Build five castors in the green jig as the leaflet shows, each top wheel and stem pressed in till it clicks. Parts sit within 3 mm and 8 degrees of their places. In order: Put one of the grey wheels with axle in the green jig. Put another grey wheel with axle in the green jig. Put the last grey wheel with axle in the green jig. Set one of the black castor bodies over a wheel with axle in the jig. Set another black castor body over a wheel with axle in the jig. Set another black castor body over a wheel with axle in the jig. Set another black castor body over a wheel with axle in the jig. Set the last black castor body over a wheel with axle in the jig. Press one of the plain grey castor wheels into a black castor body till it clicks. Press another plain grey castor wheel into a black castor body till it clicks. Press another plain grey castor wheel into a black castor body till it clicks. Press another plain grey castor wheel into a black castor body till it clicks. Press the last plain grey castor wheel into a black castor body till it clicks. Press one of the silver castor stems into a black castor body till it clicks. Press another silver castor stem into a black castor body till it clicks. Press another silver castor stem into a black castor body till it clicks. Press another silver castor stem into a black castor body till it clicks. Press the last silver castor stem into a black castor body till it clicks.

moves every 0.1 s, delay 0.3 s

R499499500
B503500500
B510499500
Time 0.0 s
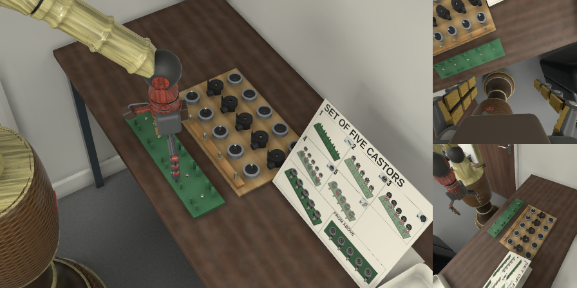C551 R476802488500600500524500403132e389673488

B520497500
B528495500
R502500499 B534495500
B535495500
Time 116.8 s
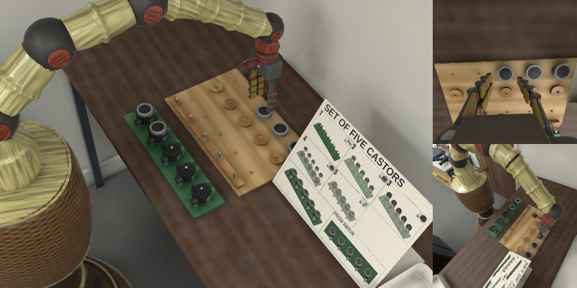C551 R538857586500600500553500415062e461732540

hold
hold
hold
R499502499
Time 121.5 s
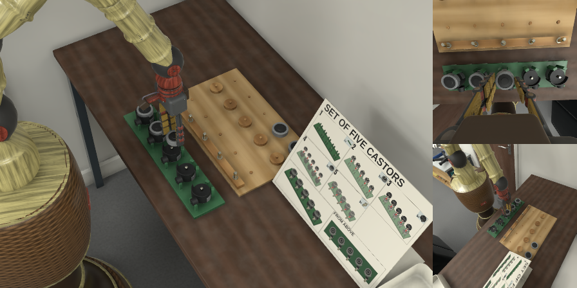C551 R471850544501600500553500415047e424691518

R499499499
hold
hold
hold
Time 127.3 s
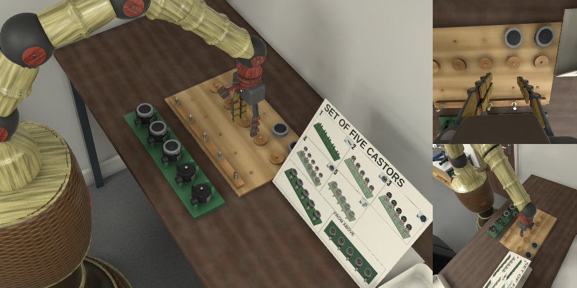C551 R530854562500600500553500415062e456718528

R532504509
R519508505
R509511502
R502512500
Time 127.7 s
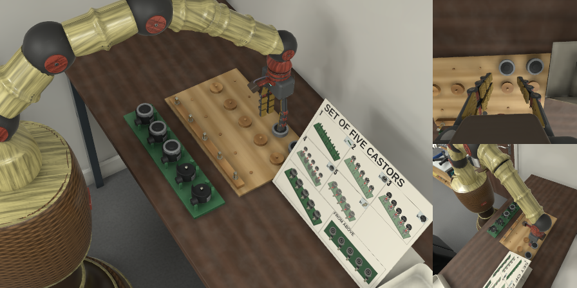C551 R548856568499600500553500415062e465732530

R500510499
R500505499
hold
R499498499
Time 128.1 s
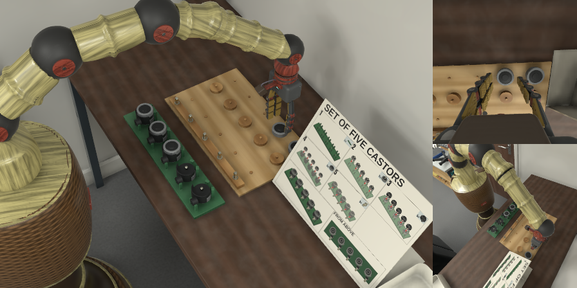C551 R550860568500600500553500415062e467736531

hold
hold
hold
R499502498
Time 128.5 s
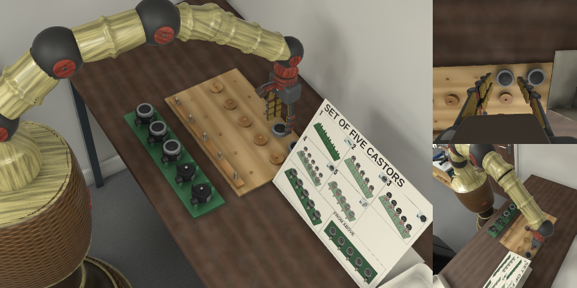C551 R550862568501600500553500415062e467737531

R499506498
R499509498
R499508499
hold
hold
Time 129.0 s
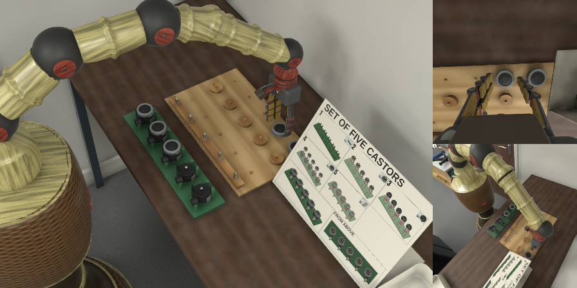C551 R550864568501600500553500415062e468739531

hold
R499498498500500500460
R499499498500500500460
R499499499500500500460
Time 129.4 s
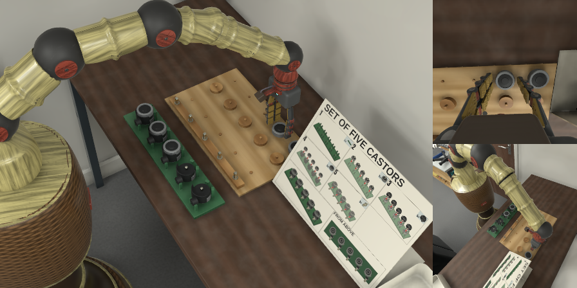C551 R550866568501600500553500415062e468740532

R499498499
hold
R499497499500500500460
R499498499500500500460
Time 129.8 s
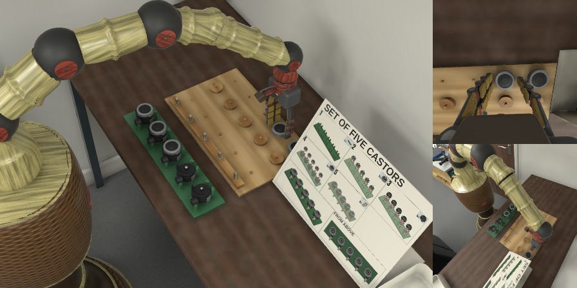C551 R550866568500600500553500415060e468740532

R499498499500500500490
R499498499500500500490
R499498499500500500490
hold
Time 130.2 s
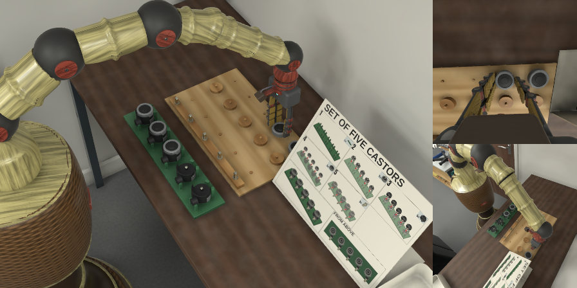C551 R550866568500600500553500415048e468740532

hold
hold
hold
hold
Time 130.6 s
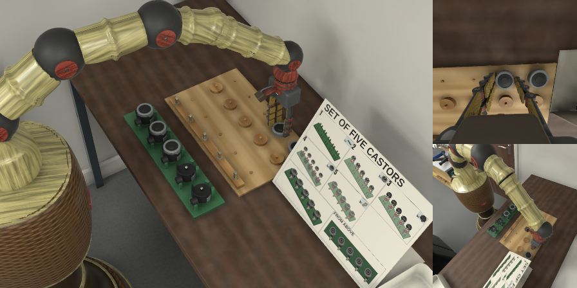C551 R550866568500600500553500415047e468740532

R499492499
R498485498
R495472496
R487466491
R472469482
R457481473
R449490468
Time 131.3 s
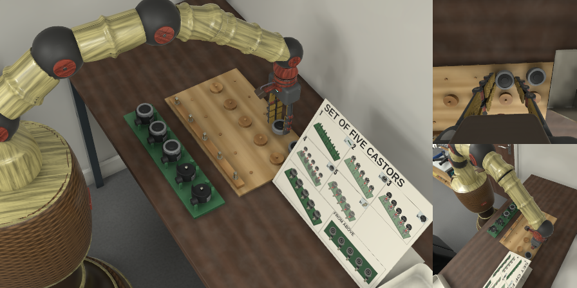C551 R550861568500600500553500415047e467736531

R448492468
R448494468
R449494468
R448494468
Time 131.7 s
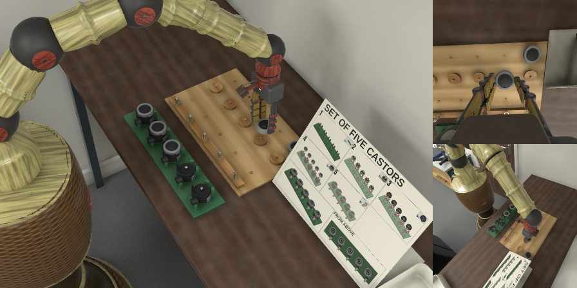C551 R533852557502600501553500415047e455714524

R448493468
R448494468
R449494468
R450494468
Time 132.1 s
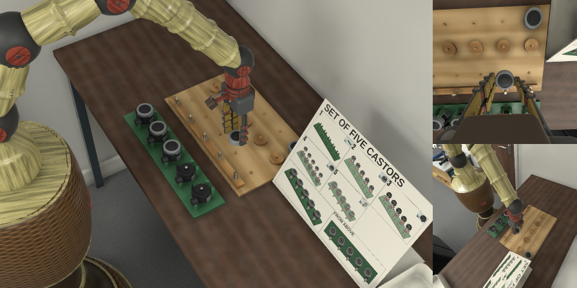C551 R515851546501600500553500415047e446705519

R453494470
R461499476
R472504483
R484509490
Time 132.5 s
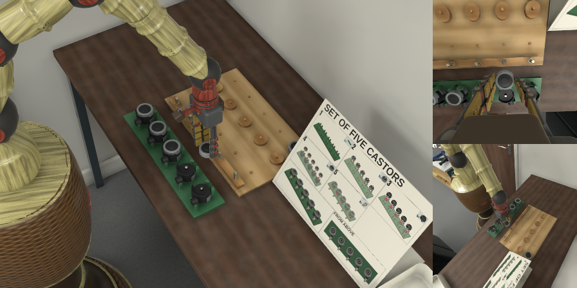C551 R494849533501600500553500415047e435695512

R494510495
R498508497
R499504498
hold
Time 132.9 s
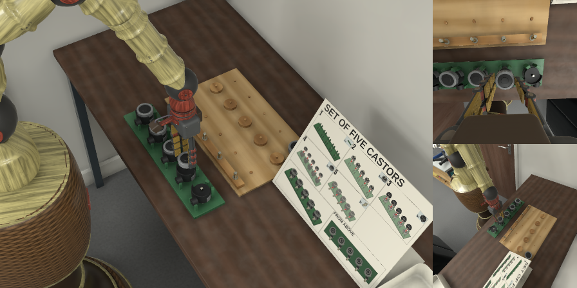C551 R482851526501600500553500415047e431693509

hold
hold
hold
R500501500
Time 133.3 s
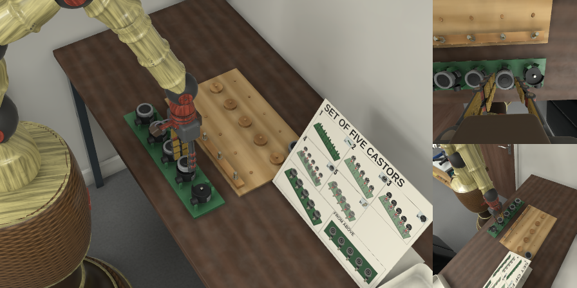C551 R482853525500600500553500415047e431693509

R500503500
R499504499
R499504499
R498503498501501500500
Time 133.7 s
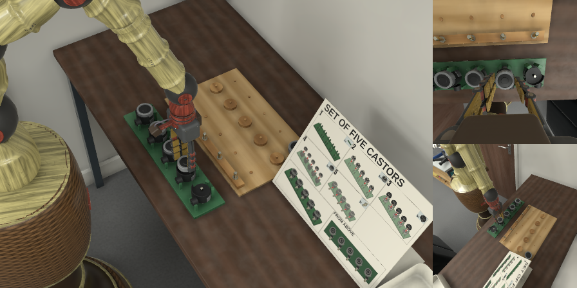C551 R482853526500600500553500415047e432694509

R498502498
R499501498
R499503499
R500505500
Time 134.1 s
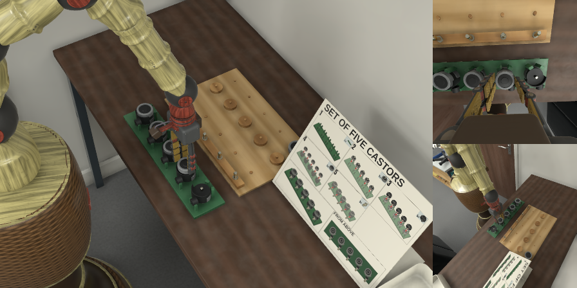C551 R481856526500600500552500415047e433695509

R500506500
R500506499
R499508499
R499509499
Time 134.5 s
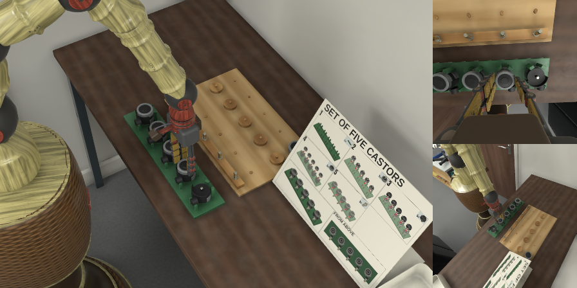C551 R481857526500600500552500415047e434696510

hold
hold
R499505499
R499502499
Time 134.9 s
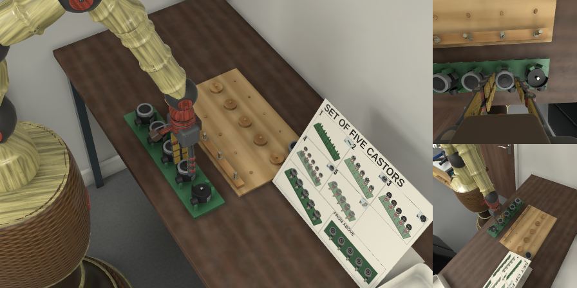C551 R482858526500600500552500415047e435697510

R499498499
R499496499
R499495499
hold
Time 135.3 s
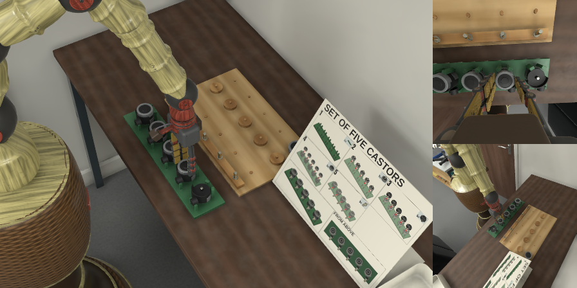C551 R482857526500600500552500415047e434697510

hold
hold
hold
R500501499
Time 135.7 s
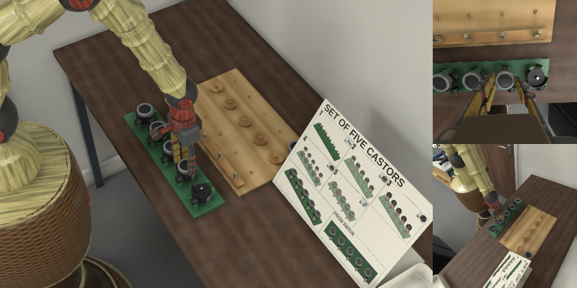C551 R481857526500600501552500415047e434696509

R500502499500500500510
R499502499
hold
hold
hold
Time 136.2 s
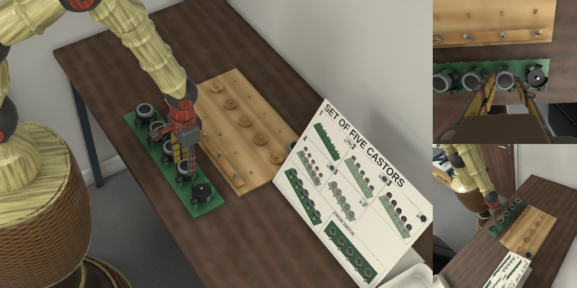C551 R482857526500600500552500415047e434696510

hold
hold
hold
R500493499500500500504
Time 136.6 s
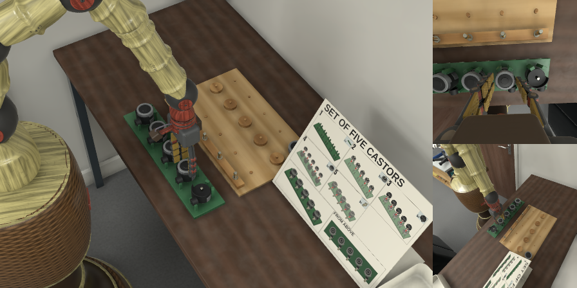C551 R482858526500600500552500415058e434697510

R503488500
R514485503
R526487507
R541493512
R550498514
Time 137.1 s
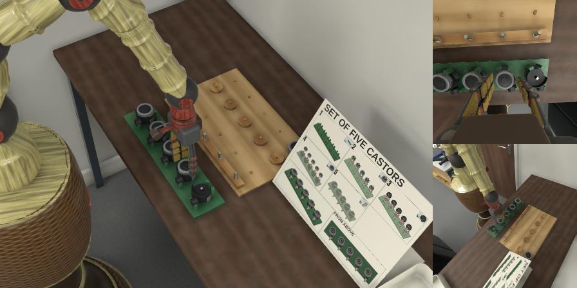C551 R482855526500600500552500415060e433695509

R554501515
R554500515
R553500516
R553499516
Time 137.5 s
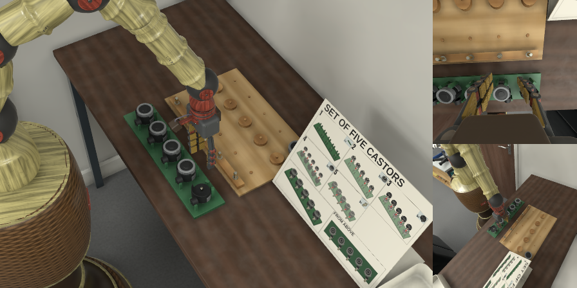C551 R497853530500600500552500415062e440699511

R553500515
R553500515500499498500
R553500515
R554500516
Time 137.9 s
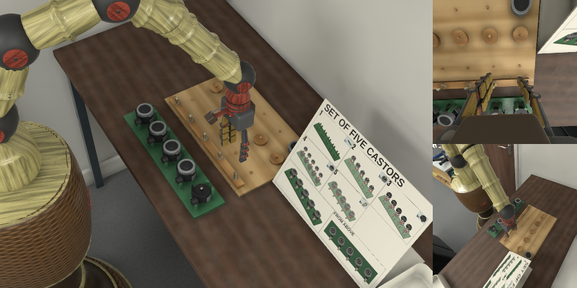C551 R522854538499600500552501415062e454711516

R553500515
R550501514
R542502512
R532504509
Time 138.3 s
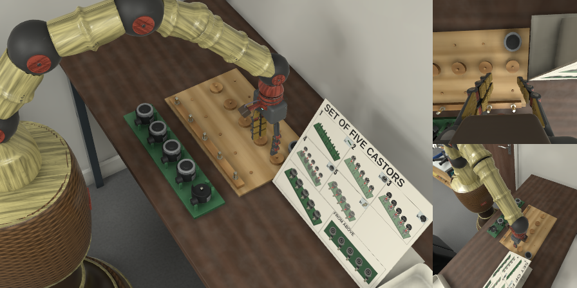C551 R544854545500600500553500415062e465725519

R519508505
R509511502
R502512500
R500509499
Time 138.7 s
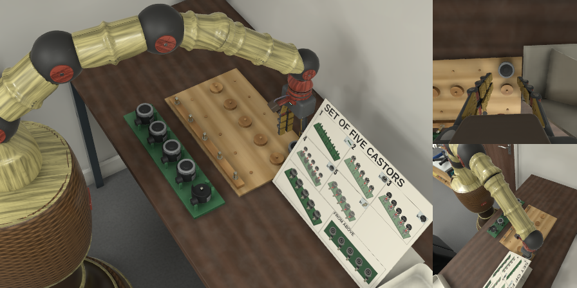C551 R560856550500600500553500415062e472738521

R499505499
hold
hold
hold
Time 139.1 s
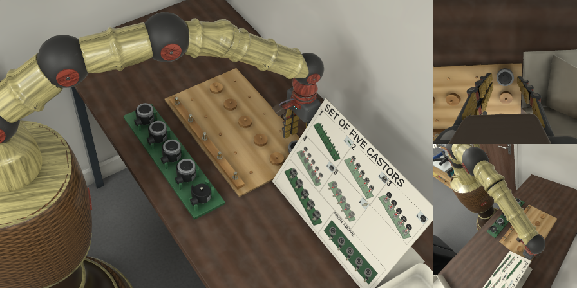C551 R562861550500600500553500415062e473741522

hold
R499503498
R499507498
R498509498
R499506499
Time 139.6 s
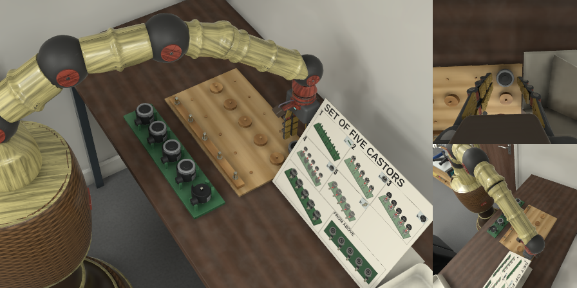C551 R562861550501600500553500415062e473741522

R498503499
hold
hold
R499498499500500500460
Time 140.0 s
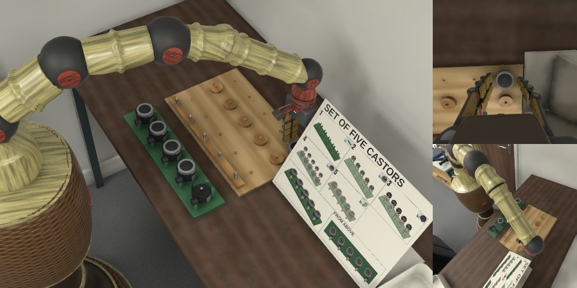C551 R562865550501600500553500415062e474743522

R499499499500500500460
R499499499500500500460
hold
R499498499501500500460
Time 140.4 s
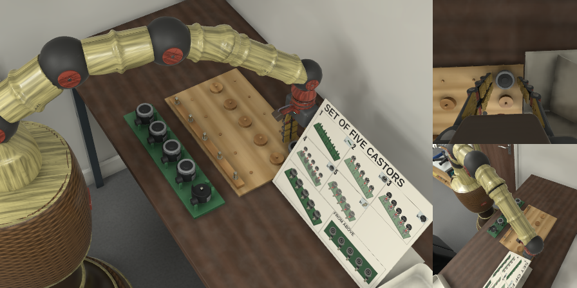C551 R562865550501600500553499415062e474744522

R499497499501500500460
R499498498500500500490
R499498498500500500490
R499498499500500500490
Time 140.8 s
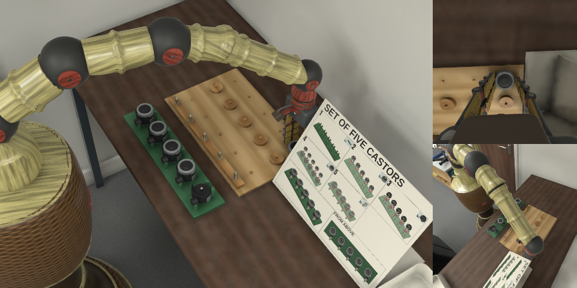C551 R562866550501600500553500415048e474744522

hold
hold
hold
hold
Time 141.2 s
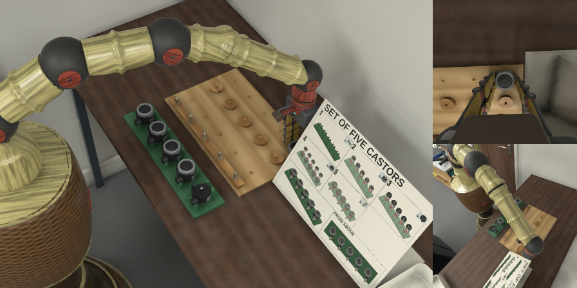C551 R562865550500600500553500415047e474744522

hold
R499492499
R498485498
R494473496
R486466491
R472469483
R457481474
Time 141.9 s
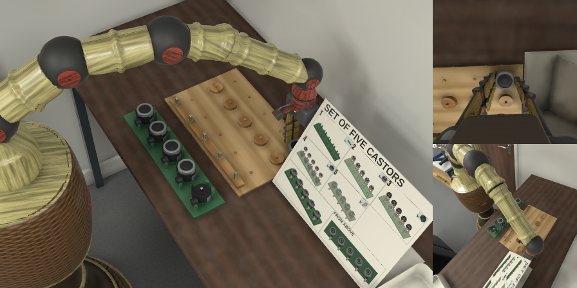C551 R561862550501600500553500415047e472740521

R449491468
R449492467
R449493467
R449494468
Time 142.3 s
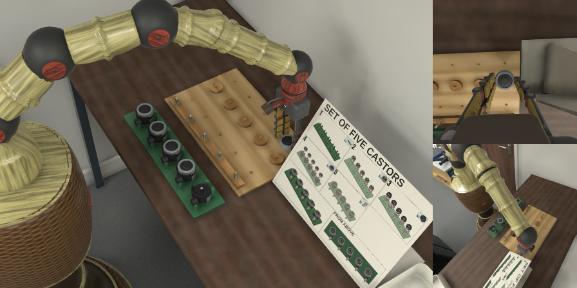C551 R549853543502600500553500415047e463721516

R448494468
R448493467
R448493467
R449494468
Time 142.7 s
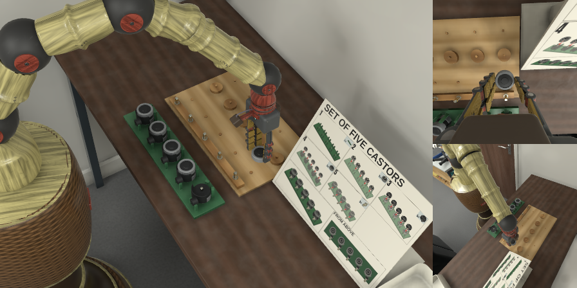C551 R531851531502600501553500415047e455710511

R450494469
R453495470
R462499476
R471505482
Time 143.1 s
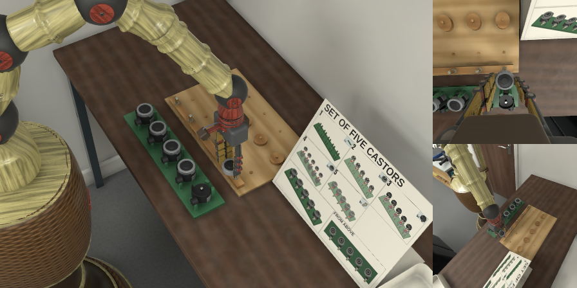C551 R508849517501600501553500415047e440697503

R485509490
R493511496
R498507499
R499503499500501500500
